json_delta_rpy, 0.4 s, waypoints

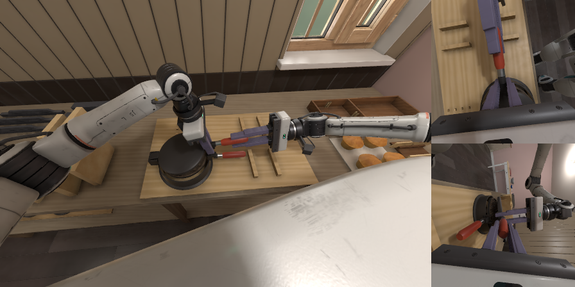R 395 -180 149, 24 95 -19, 29 11 95, 24. L 415 -97 116, -6 -25 -97, -97 25 0, 18. Base. Head -19 54. Camera 140 -24 533, 56 -19 -81, -32 -95 0

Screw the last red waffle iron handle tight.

{"right": {"position": {"x": -0.8, "y": 0.1, "z": -0.1}, "rotation": {"roll": 1.5, "pitch": 5.4, "yaw": -1.0}, "grip": 0.27}, "left": {"position": {"x": 0.5, "y": 1.3, "z": 2.8}, "rotation": {"roll": -0.2, "pitch": -0.1, "yaw": 0.0}, "grip": 0.00}}
